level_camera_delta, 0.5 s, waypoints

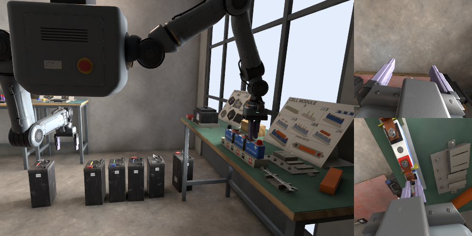R 344 239 906, 0 100 0, 100 0 5, 12. L -628 424 1187, 0 100 0, 100 0 6, 94. Base. Camera 1175, 1 19 98, 100 -3 0

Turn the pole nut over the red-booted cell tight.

R493501505500635500488 L500500500 B500500500
